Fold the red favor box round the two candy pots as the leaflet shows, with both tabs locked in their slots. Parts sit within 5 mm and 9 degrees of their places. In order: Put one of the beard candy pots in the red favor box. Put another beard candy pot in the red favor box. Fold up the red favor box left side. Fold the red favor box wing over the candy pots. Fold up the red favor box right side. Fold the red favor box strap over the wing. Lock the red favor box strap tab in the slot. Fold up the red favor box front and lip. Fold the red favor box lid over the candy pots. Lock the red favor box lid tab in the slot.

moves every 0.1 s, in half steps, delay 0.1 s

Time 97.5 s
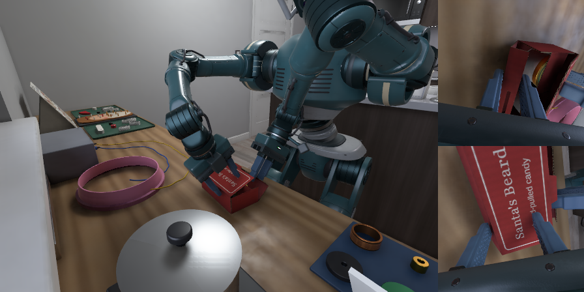C522 R503580371541587526574452547058e471508427 L522585385454584470431445453024e546488347

R503510502495498509500 L499482532510500487516
R502510501495498509500 L490498529510500487500
R502510501494500510500 L485504521507500488500
R502510501494500510500 L489506514
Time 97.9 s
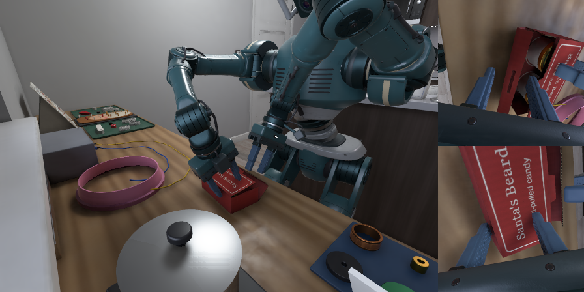C522 R504582371534591522576459550058e470506428 L522581391463590476426456449044e548484346

R502510501495500509500 L493504508
R502506501
hold
hold
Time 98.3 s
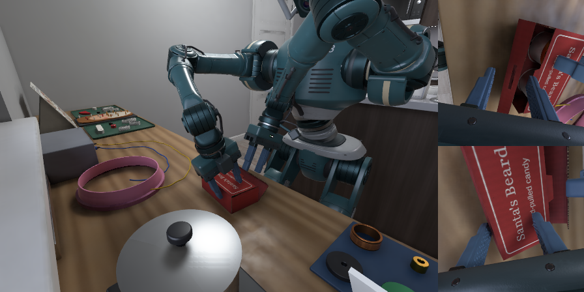C522 R504584371530593520578464551058e470505429 L521582393464591477425458449044e547485347

L492508498
L485516493501500498500
L490520494
L497516498
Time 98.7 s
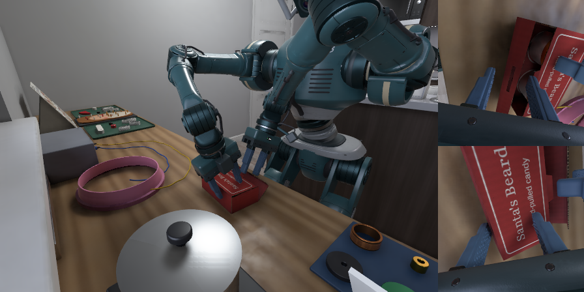C522 R504584371530593520578464551058e470505429 L519584392465591478425458449044e547486347

L498512499
L498510499e496502507
L497508498
L493506496
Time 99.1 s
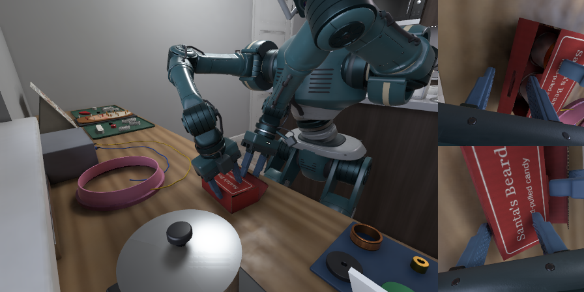C522 R504584371530593520578464551058e470505429 L518587392465591478425458449044e546488347

L491504495
L491502495
L493500496
hold
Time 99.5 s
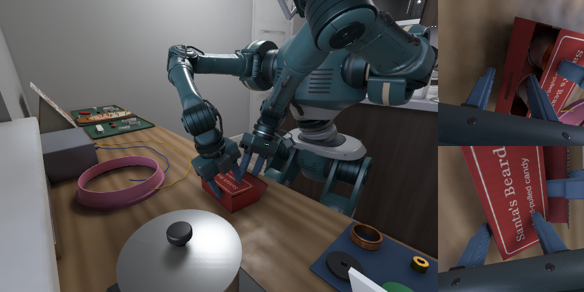C522 R504584371530593520578464551059e470505429 L517587391465591478425458449044e546488347

L505496503
L514490508
L519474511
L523462512500498500495
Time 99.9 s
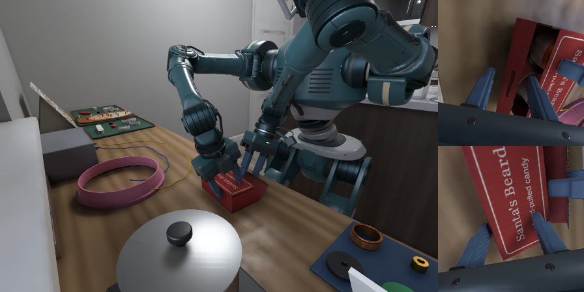C522 R504584371530593520578464551059e470505429 L519586392465591478425458449044e547488347

R500498500 L536470506
R500494500502500497500 L548488498500500500500
R500492500 L547512491500500500495
R500492500502500497500 L539530486e494516499
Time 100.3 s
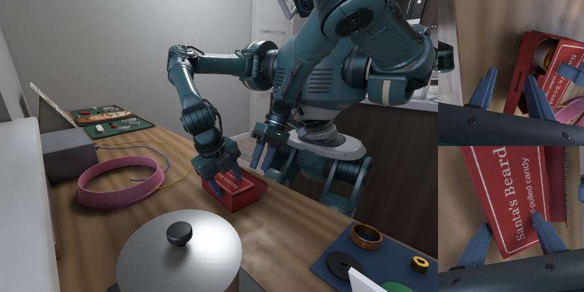C522 R504583371531593520578463551058e470505429 L527581392465591478425458448035e549484346

R500492500503502495500 L521542489501500498495
R500494500503502495500 L502544492
L484530488499500502495
L470510480495500509500
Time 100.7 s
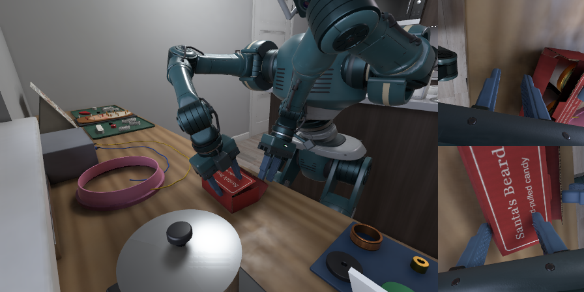C522 R504581371534591522577459549058e470505429 L530589390465591478425459448025e547489346

R499500502 L470500480492500514495
L473496483488500516500
L477496488489500514495
R500500500 L485498491492500514500e493512503
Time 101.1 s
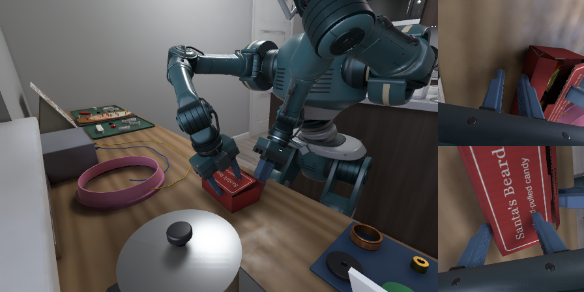C522 R504581371534591522577459549058e470505429 L524590386456585471430448451015e546491347

L492498493e498512499
hold
hold
hold
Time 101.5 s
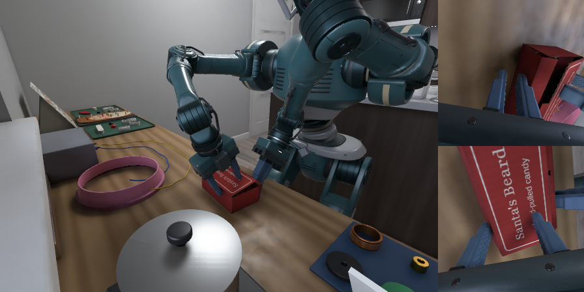C522 R504581371534591522577459549058e470505429 L522589385453582469432443453014e545493347

R500502500499498502500 L498500499
R500504500 L497500498
R500504500501498503500
hold
R500500500500500500500 L498502499
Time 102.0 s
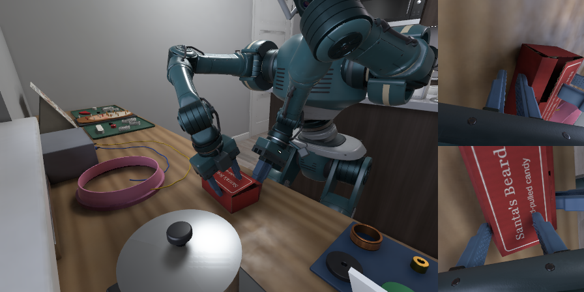C522 R504582371533592522577461550058e470505428 L522589385453582469432443453014e545492347

R500500500
hold
L500500500
hold
R500502500499500502500 L498500499
